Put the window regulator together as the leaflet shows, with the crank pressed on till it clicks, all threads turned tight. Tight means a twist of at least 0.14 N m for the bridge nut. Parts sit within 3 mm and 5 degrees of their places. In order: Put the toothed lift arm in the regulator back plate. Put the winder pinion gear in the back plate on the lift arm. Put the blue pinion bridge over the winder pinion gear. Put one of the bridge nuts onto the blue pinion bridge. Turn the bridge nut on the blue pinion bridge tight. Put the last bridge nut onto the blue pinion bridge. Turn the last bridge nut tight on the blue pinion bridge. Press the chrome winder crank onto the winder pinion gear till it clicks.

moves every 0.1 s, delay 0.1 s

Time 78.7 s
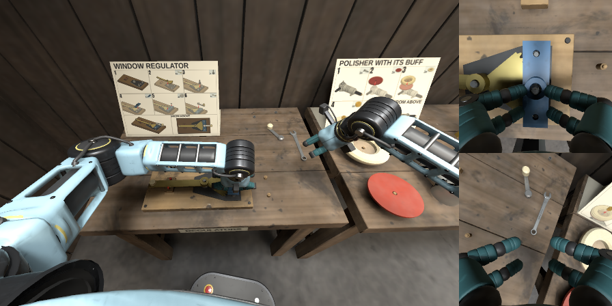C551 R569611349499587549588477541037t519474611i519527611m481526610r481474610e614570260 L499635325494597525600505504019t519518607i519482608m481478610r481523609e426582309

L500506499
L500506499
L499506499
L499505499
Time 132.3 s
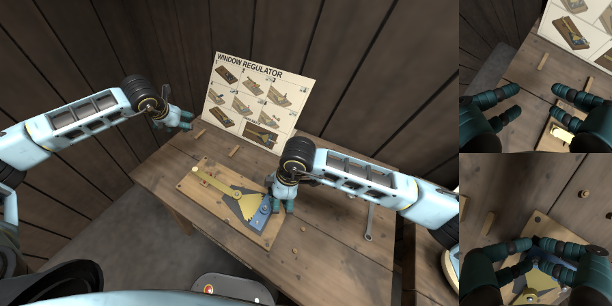C551 R534635312500600501505501400007t519488609i519512609m481511610r481489610e600581273 L452610369512587548599492490040t519528612i519472612m481472612r481528612e388567291

R496499509500430500500m500500499
R494499508500429500500
R492499506501429500500
R490499504501429500500m500501500
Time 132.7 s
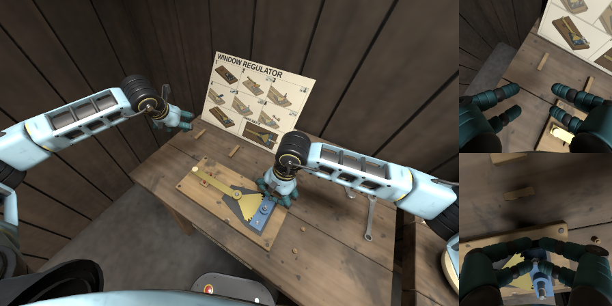C551 R532635315500600500578500438007t519488609i519512609m481511609r481489609e598577277 L452610369512587548599492490040t519528612i519472612m481472612r481528612e388567291

R490500502501430500500
R489499499500430500500
R490500498500433500500
R493503497500453500500
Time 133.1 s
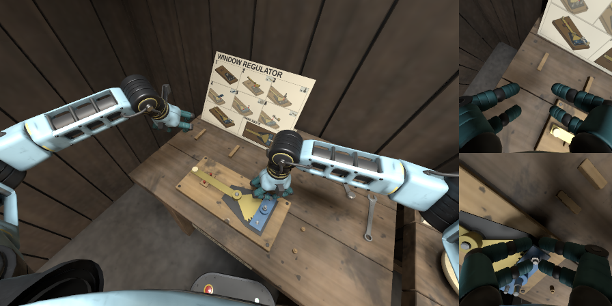C551 R528635316500600500598500519007t519488609i519512609m481511609r481489609e596574280 L452610369512587548599492490040t519528612i519472612m481472612r481528612e389567291

R498508498500480501500
R504507500500517501500
R509504501500546501500
R512503500500565500500
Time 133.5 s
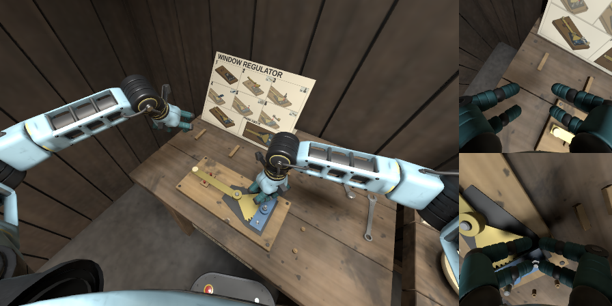C551 R527636316500600500594500535007t519488609i519512609m481511608r481489608e595574281 L452610369512587548599492490040t519528612i519472612m481472612r481528612e389567291

R513503499500571500500m500500501
R512502496500572500500
R511502494500572500500
R510502492500572499500
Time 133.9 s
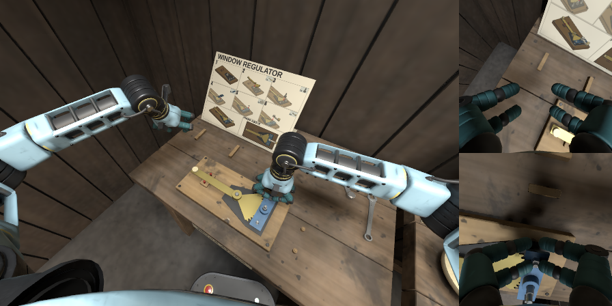C551 R531636316499600500583501444007t519488609i519512609m481512608r481489608e598578277 L452610369512587548599492490040t519528612i519472612m481472612r481528612e389567291

R508502490500572499500
R506502488500572499500m500499502r500500502
R504501488500568500500
R502498491500548500500
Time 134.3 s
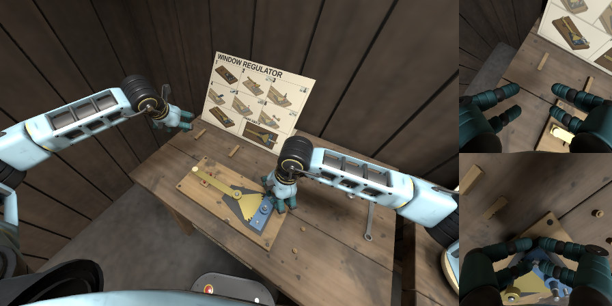C551 R533636312499600501512501401007t519488609i519512609m481512609r481488609e600581273 L452610369512587548599492490040t519528612i519472612m481472612r481528612e389567291

R501495496499521500500
R500495502499485499500
R499497507500455499500r500501500
R498498509501437499500m500500499r500500499
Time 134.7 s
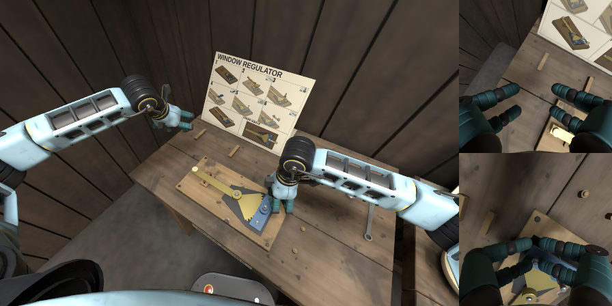C551 R533635312500600500506500400007t519488609i519512609m481511610r481488610e600582273 L452610369512587548599492490040t519528612i519472612m481472612r481528612e388567291

R496499509501431500500r500500499
R494499507500430500500
R492500506500429500500
R490499504500429500500
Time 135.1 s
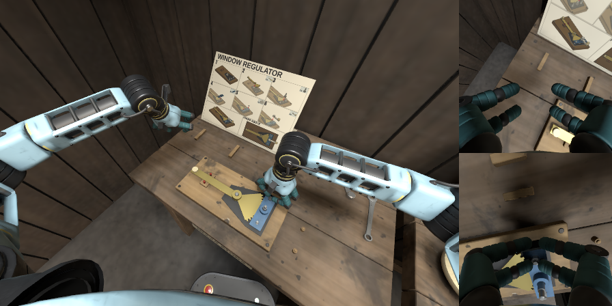C551 R532635315500600500578500438007t519488609i519512609m481511610r481489609e598578276 L452610369512587548599492490040t519528612i519472612m481472612r481528612e388567291

R489499502501429501500
R489499499501429501500
R490499497501433501500
R494500497500453500500e496491506
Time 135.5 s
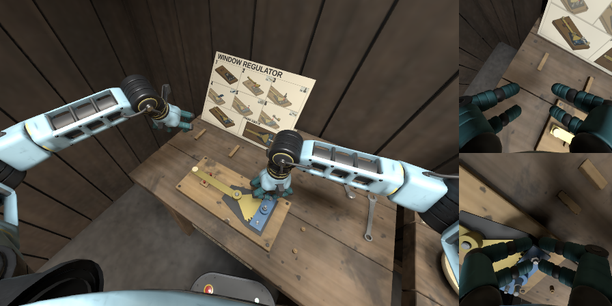C551 R527635316500600500596500530007t519488609i519512609m481511609r481489609e595575280 L452610369512587548599492490040t519528612i519472612m481472612r481528612e389567291

hold
R500500499
hold
hold
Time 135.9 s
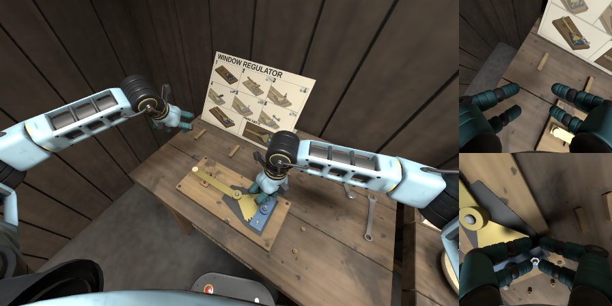C551 R527635316500600500587500548007t519488609i519512609m481511609r481489609e595573281 L452610369512587548599492490040t519528612i519472612m481472612r481528612e389567291

R500503499
R501506499501504500500
R504506500501524500500
R508504501500547501500
R511504500500564501500
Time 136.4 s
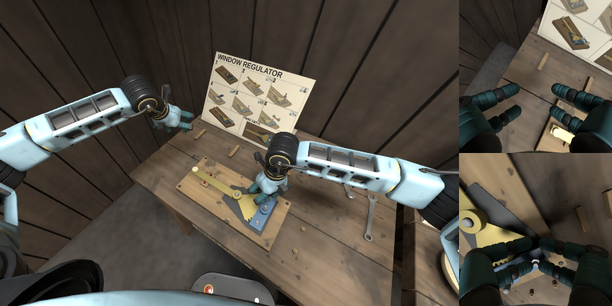C551 R527636316500600500594500534007t519488609i519512609m481511608r481489608e595574280 L452610369512587548599492490040t519528612i519472612m481472612r481528612e389567291

R512503498500570501500m500500501
R512502496500571500500
R511502494500572500500
R509501492500572500500
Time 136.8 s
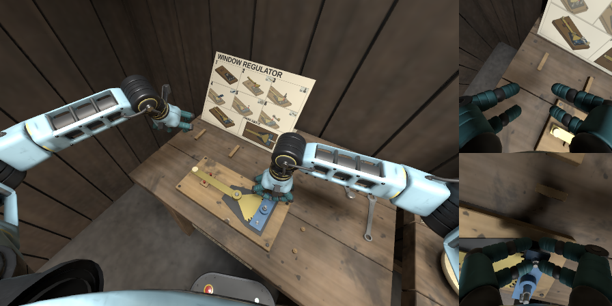C551 R530636316499600500593501463007t519488609i519512609m481512609r481488609e597577278 L452610369512587548599492490040t519528612i519472612m481472612r481528612e389567291

R507501490500572500500r500501501
R505501489499571500500
R503501489499567500500
R502497491499548500500m500498500r500502500
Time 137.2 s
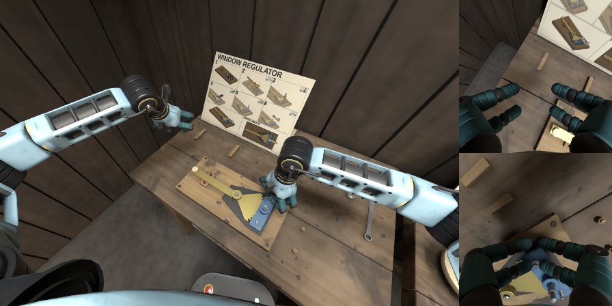C551 R533636313499600501531501405007t519488609i519512609m481513610r481488610e600581274 L452610369512587548599492490040t519528612i519472612m481472612r481528612e388567291

R501494495
R501494498r500502499
Rm500498499
Rm500500499r500500499
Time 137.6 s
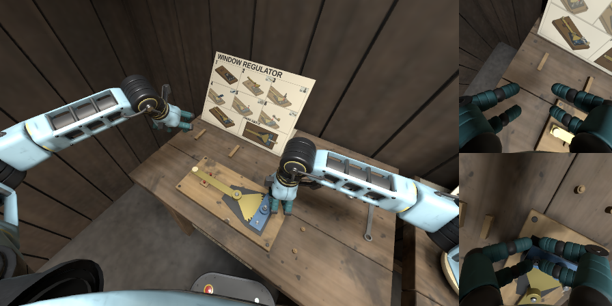C551 R534635311499600500490500401007t519488609i519512609m481511610r481489610e600582273 L452610369512587548599492490040t519528612i519472612m481472612r481528612e389567291

hold
hold
R499487500500493499500t500496500i500504500m500505500r500495500
R498475501500483499500
R496473503500465499500
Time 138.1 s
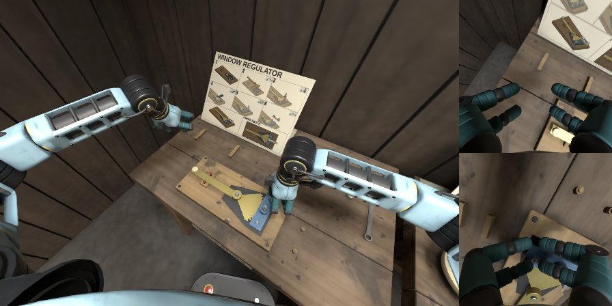C551 R534634311499600500492500400009t519488609i519512609m481512609r481488609e600582273 L452610369512587548599492490040t519528612i519472612m481472612r481528612e388567291

R495481505500448499500
R494490505500437500500
R493496503500433500500
R493499501500432500500
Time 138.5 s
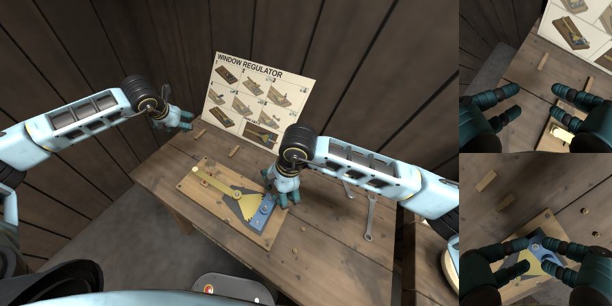C551 R532626313500600500545500411015t519484609i519516609m481516609r481484609e599577277 L452610369512587548599492490040t519528612i519472612m481472612r481528612e389567291

R493499499500432500500
R495499497500432500500
R496499495500432500500
R498500494500432500500
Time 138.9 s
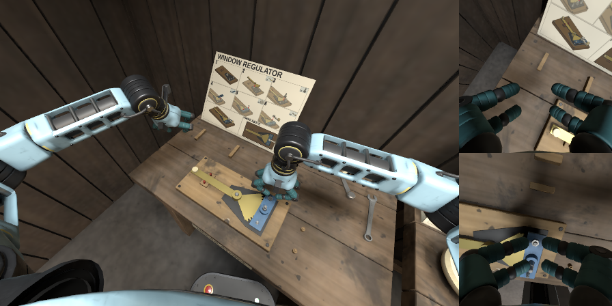C551 R529626313501600500599499484015t519484609i519516609m481516609r481484609e597573279 L452610369512587548599492490040t519528612i519472612m481472612r481528612e389567291

R500500494500432500500
R503500495499432500500
R504499496499432500500
R505499497499432500500
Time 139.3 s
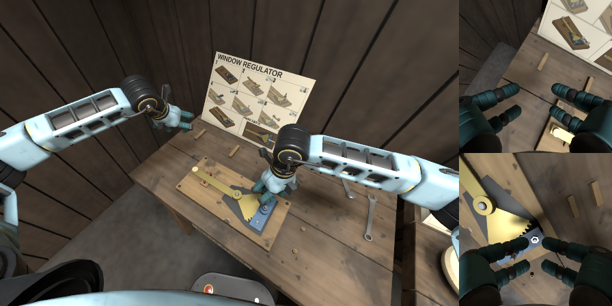C551 R529626312501600500584499554015t519484609i519516609m481516609r481484609e598571279 L452610369512587548599492490040t519528612i519472612m481472612r481528612e389567291

R506499499500432500500
R506500501500432500500
R505500503499432500500
R504500505499432500500
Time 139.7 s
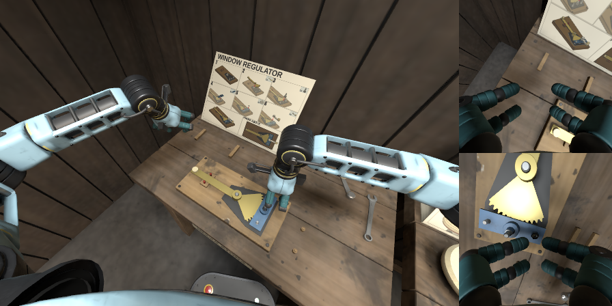C551 R531626311501600501516499599015t519484609i519516609m481516609r481484609e600569279 L452610369512587548599492490040t519528612i519472612m481472612r481528612e389567291

R503500506499434500500
R501500505500449500500
R500501504500466500500
R499501502500478500500
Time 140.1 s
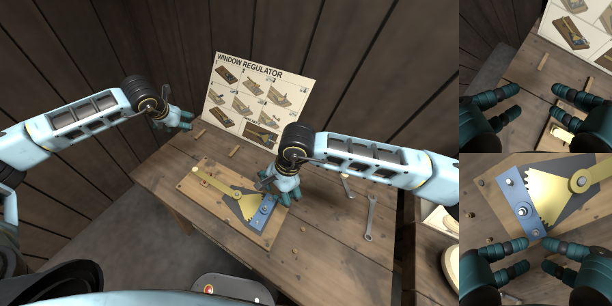C551 R532626314501600500442500581015t519484609i519516609m481516609r481484609e600567279 L452610369512587548599492490040t519528612i519472612m481472612r481528612e388567291

R499502501500482500500
R499502501500483500500
R500502501500484500500
R496501501500482501500e495479507
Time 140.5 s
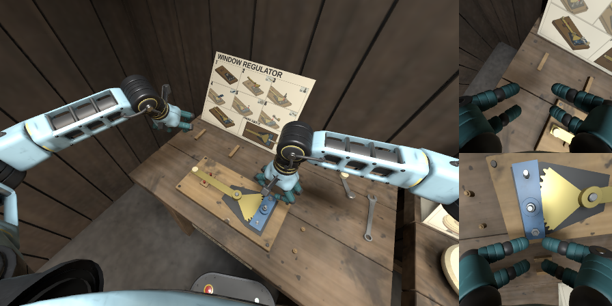C551 R531627315501600500423500564015t519484609i519516609m481516609r481484609e599567280 L452610369512587548599492490040t519528612i519472612m481472612r481528612e389567291

R497501501500484500500e490443511 Le501499501
R501500501e490441510
R504499501e494462504
Re499487500
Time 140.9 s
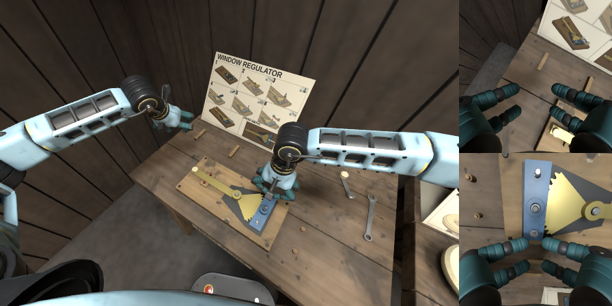C551 R531628315501600500412501548015t519484609i519516609m481516609r481484609e596551283 L452610369512587548599492490040t519528612i519472612m481472612r481528612e389566291

hold
hold
hold
hold
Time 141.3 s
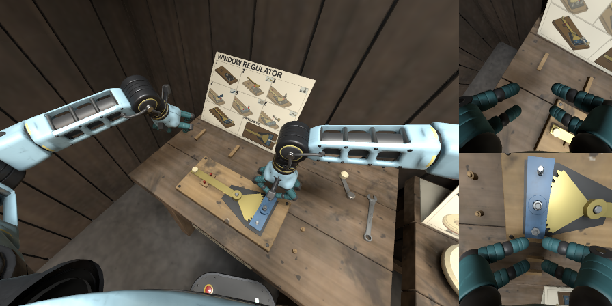C551 R531628316501600500412501548015t519484609i519516609m481516609r481484609e596550283 L452610369512587548599492490040t519528612i519472612m481472612r481528612e388567291

R500501498500499500500
hold
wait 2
Rt500505500i500495500m500495500r500505500
hold
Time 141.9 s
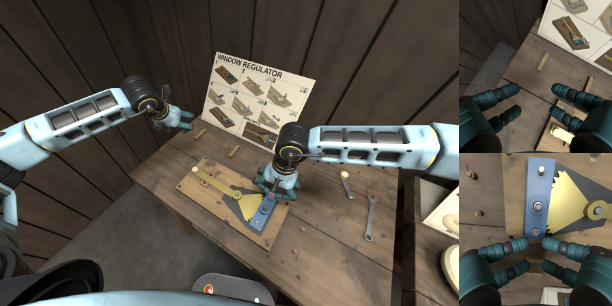C551 R531628315501600500412501547014t519485609i519515609m481515609r481485609e596550283 L452610369512587548599492490040t519528612i519472612m481472612r481528612e388567291

Rt500505500i500495500m500495500r500505500
Rt500505500i500495500m500495500r500505500
Rt500505500i500495500m500495500r500505500
Rt500505500i500495500m500495500r500505500
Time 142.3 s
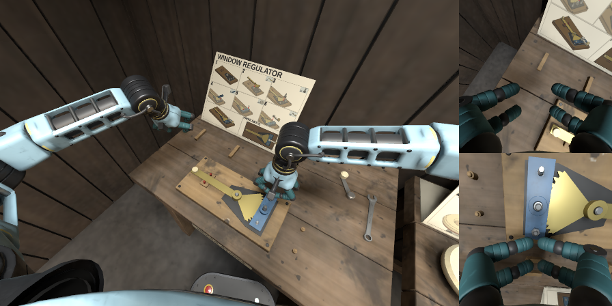C551 R531628315501600500412501547001t519492610i519509609m481509609r481491609e596550283 L452610369512587548599492490040t519528612i519472612m481472612r481528612e388567291

Rt500504500i500495500m500495500r500505500
Rt500505496i500493495m500493495r500507495
Rt500508494i500489491m500489492r500511492
Rt500505496i500493495m500494495r500506495
Rt500501499i500498499m500499499r500502499
Rr500501499
Ri500498498
Rt500501499i500498498
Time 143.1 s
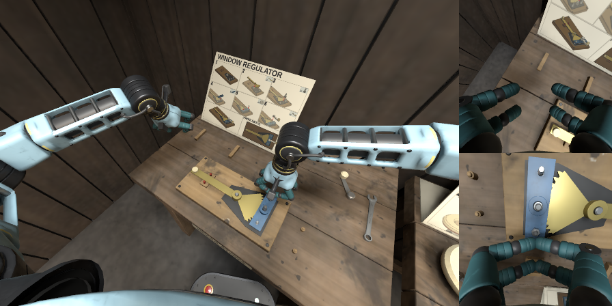C551 R531628315501600500412501547000t519494609i519507609m481507609r481494609e596550283 L452610369512587548599492490040t519528612i519472612m481472612r481528612e388567291

hold
Ri500499498
Rt500501499
Rm500499498r500501498
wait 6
Rt500499500i500499499m500499500r500501500
Rt500495500i500503500m500503500r500497500
Rt500491500i500508500m500508501r500492501
Rt500491501i500509501m500509501r500491501
hold
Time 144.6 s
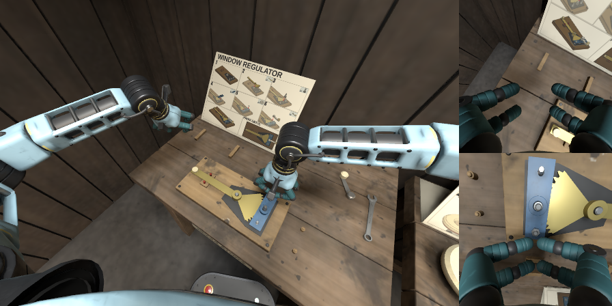C551 R531628315501600500412501547007t519488609i519511609m481511608r481489609e596550283 L452610369512587548599492490040t519528612i519472612m481472612r481528612e388567291

Rt500498500i500503500m500503500r500497500
R500500499501500500500
Re498496501
Ri500499500
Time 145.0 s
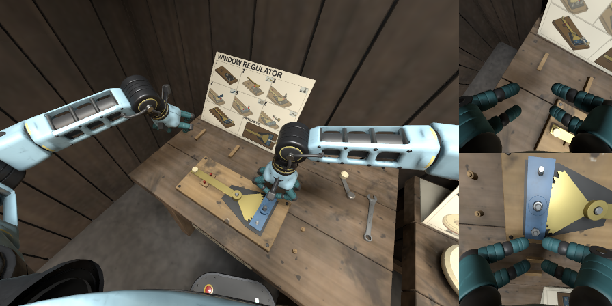C551 R531628315501600500412500547015t519484609i519516609m481515609r481485609e596550283 L452610369512587548599492490040t519528612i519472612m481472612r481528612e388567291

R501500499
Rt500501500m500499500r500501500
Ri500499500
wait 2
Rt500505500i500495500m500495500r500505500
hold
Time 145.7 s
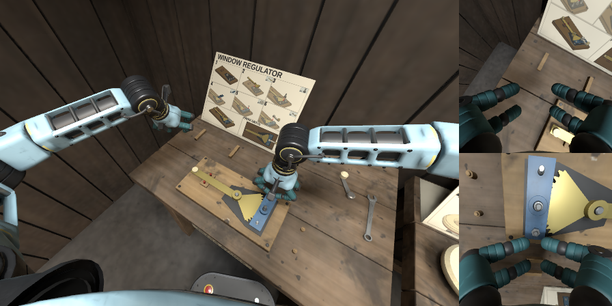C551 R531628315501600501412500547013t519485609i519515609m481514609r481486609e596549283 L452610369512587548599492490040t519528612i519472612m481472612r481528612e388567291

Rt500505500i500495500m500495500r500505500
Rt500505500i500495500m500495500r500505500
Rt500505500i500495500m500495500r500505500
Rt500505500i500495500m500495500r500505500
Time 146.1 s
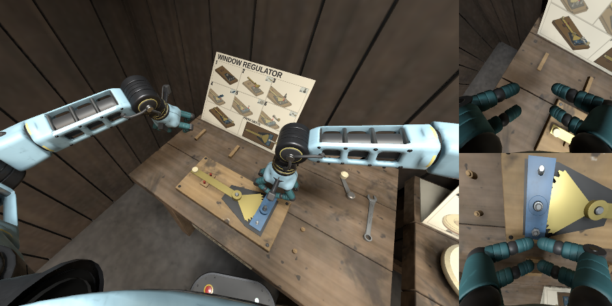C551 R531628315501600501412500547000t519492609i519509609m481508609r481492609e596549283 L452610369512587548599492490040t519528612i519472612m481472612r481528612e388567291

Rt500502499i500497498m500497498r500503498
Rt500504496i500493495m500494495r500507495
Rt500502498i500497498m500497498r500503498
hold
hold
Rt500501499
Rm500498498r500502498
Ri500498498
hold
hold
Rt500501499
hold
hold
Rm500499499
Ri500499499
Rr500501499
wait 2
Rt500500499i500499499m500499499r500500499
Rt500496500i500503500m500503500r500496500
Rt500491500i500508500m500508500r500492500
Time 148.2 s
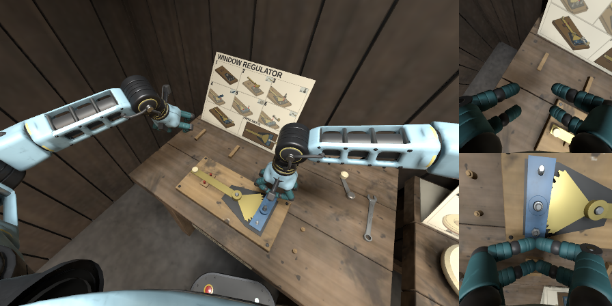C551 R531628315501600501412500547000t519494609i519507609m481507609r481493609e596549283 L452610369512587548599492490040t519528612i519472612m481472612r481528612e388567291

Rt500491500i500509500m500509500r500491500
Ri500506500m500506500r500494500
hold
R500500499t500500501
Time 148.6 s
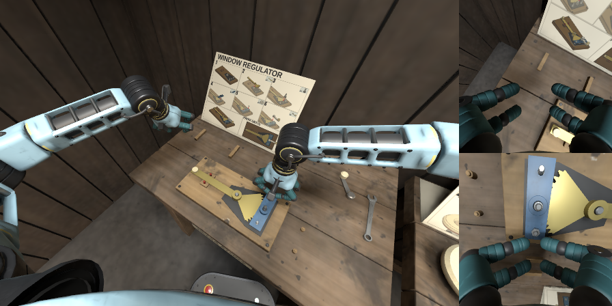C551 R531628315501600501412500547015t519484609i519515609m481515609r481485609e596549283 L452610369512587548599492490040t519528612i519472612m481472612r481528612e388567291

R500501499500499500500
Re499505501
Rt500501500i500499500m500499500r500501500
hold
hold
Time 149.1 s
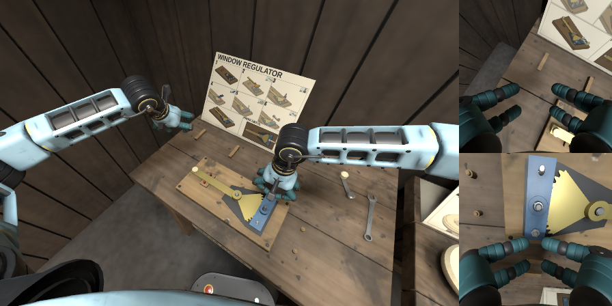C551 R531629315501600500411501546014t519485609i519515609m481515609r481485609e596550283 L452610369512587548599492490040t519528612i519472612m481472612r481528612e388567291

hold
Rt500505500i500495500m500495500r500505500
hold
Rt500505500r500505500
Rt500505500i500495500m500495500r500505500
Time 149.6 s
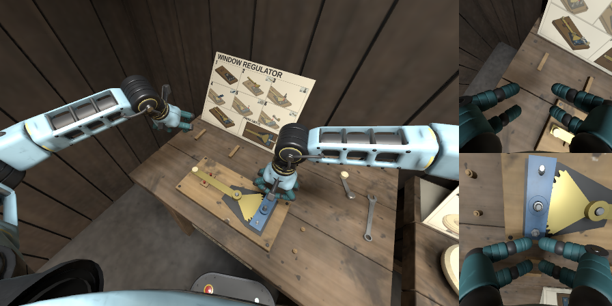C551 R531629315501600500411501546004t519490609i519510609m481510609r481490609e596550283 L452610369512587548599492490040t519528612i519472612m481472612r481528612e388567291

Rt500505500i500495500m500495500r500505500
Rt500505499r500505500
Rt500502498i500497498m500498498r500503498
Rt500504497i500494496m500494496r500506496
Rt500502499i500497498m500497498r500503498
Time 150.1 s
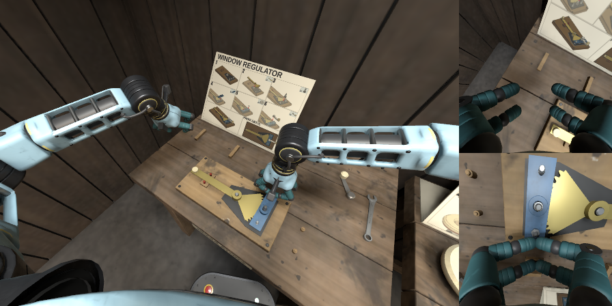C551 R531629315501600500411501546000t519494609i519507609m481507608r481494609e596550283 L452610369512587548599492490040t519528612i519472612m481472612r481528612e388567291

hold
Rm500498499r500502499
hold
Rt500501499i500498499m500498499
hold
Rr500501499
Rr500501498
Ri500499498m500499498
hold
Rm500499499
hold
hold
Ri500498499
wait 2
Rt500500499i500499499m500499499r500501499
Rt500496500i500503500m500503500r500497500
Rt500492500i500507501m500507501r500493501
Rt500491501i500508501m500508501r500492501
Rt500494500
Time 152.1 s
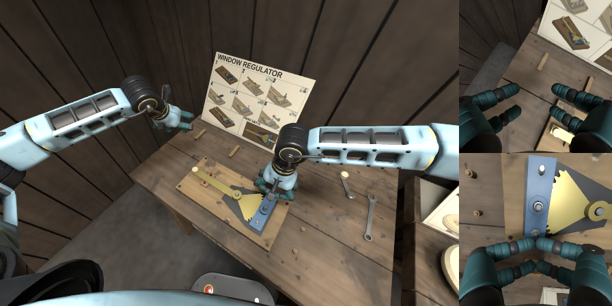C551 R531629315501600500411501546003t519491609i519509609m481509608r481491609e596550283 L452610369512587548599492490040t519528612i519472612m481472612r481528612e388567291

Ri500503500
Rm500501500
Rt500501500
R497506497501498500500i500499500e488478505
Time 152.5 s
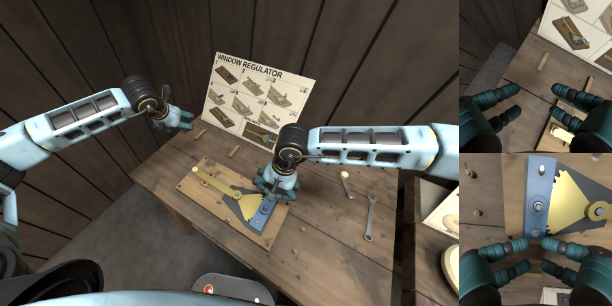C551 R531629315501600500411501546014t519485609i519515609m481515609r481485609e596550283 L452610369512587548599492490040t519528612i519472612m481472612r481528612e388567291

R500510497502497499500e480460506
R503508499e481464505
hold
R502500499501500500500
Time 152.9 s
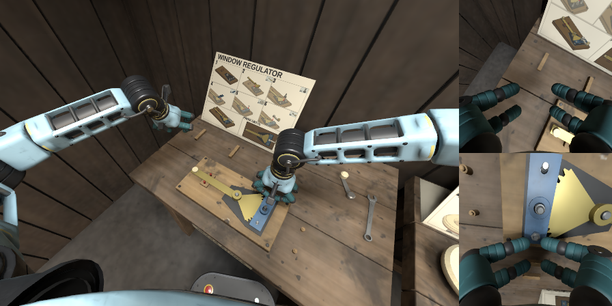C551 R531632315502600502410501544012t519486609i519514609m481515609r481485609e591541284 L452610369512587548599492490040t519528612i519472612m481472612r481528612e389567291

hold
hold
hold
R501500499500504500500
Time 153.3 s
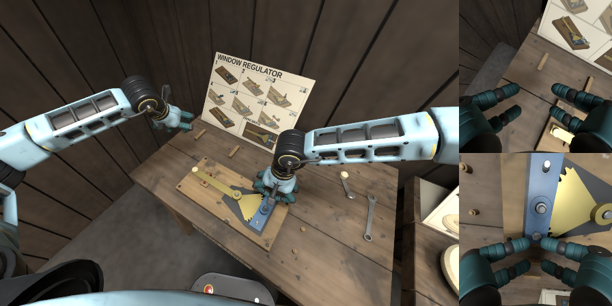C551 R531632315502600503410500544012t519486609i519514609m481515609r481485609e590539284 L452610369512587548599492490040t519528612i519472612m481472612r481528612e388567291

R502500499500509500500
R503500498500512500500
R502499498500512501500
R502499498500512501500
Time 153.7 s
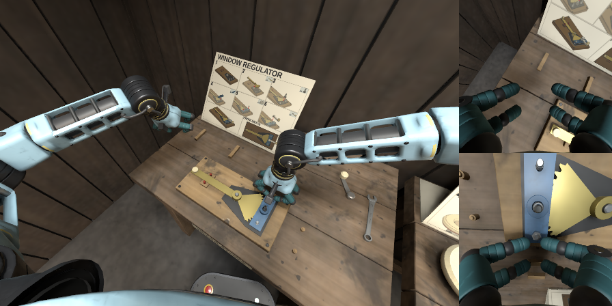C551 R531632315502600503415500553012t519486609i519514609m481515609r481485609e590539284 L452610369512587548599492490040t519528612i519472612m481472612r481528612e388567291

R502499498500512500500
R502500497501512500500
R502500497501512500500
R502500497500512501500
